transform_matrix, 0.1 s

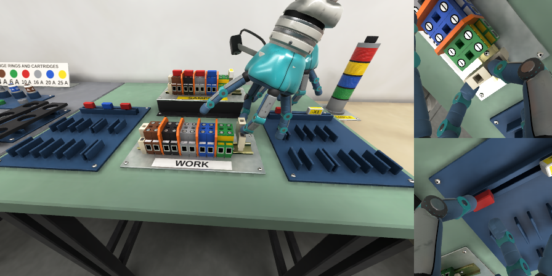R 566 -142 56, 0 0 -100, -95 -31 -1, 22, tips 0 -18 123, 96 0 108, 0 17 123, -90 0 114. L 415 -26 64, -3 33 -94, 100 8 0, 17, tips 0 15 122, 78 0 121, 0 -15 123, -75 0 122. Base. Head 7 36. Camera 164 11 207, 80 10 -59, 13 -99 0
right matrix: 0.310 -0.951 0.004 0.566 -0.951 -0.310 0.004 -0.142 -0.003 -0.006 -1.000 0.056; gripper: 0.022; thumb: 0.000 -0.018 0.123; index: 0.096 0.000 0.108; middle: 0.000 0.017 0.123; ring: -0.090 0.000 0.114
left matrix: -0.077 0.997 -0.032 0.415 0.941 0.083 0.328 -0.026 0.329 -0.004 -0.944 0.064; gripper: 0.017; thumb: 0.000 0.015 0.122; index: 0.078 0.000 0.121; middle: 0.000 -0.015 0.123; ring: -0.075 0.000 0.122
base: 0.000 0.000 0.000
head: 0.130 0.628

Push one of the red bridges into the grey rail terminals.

right matrix: 0.310 -0.951 0.004 0.566 -0.951 -0.310 0.004 -0.142 -0.003 -0.005 -1.000 0.056; thumb: 0.000 -0.017 0.123; middle: 0.000 0.018 0.123; ring: -0.094 0.000 0.110
left matrix: -0.077 0.996 -0.034 0.415 0.938 0.083 0.336 -0.026 0.338 -0.006 -0.941 0.063; gripper: 0.002; thumb: 0.000 -0.011 0.104; index: 0.079 0.000 0.121; middle: 0.000 0.023 0.090
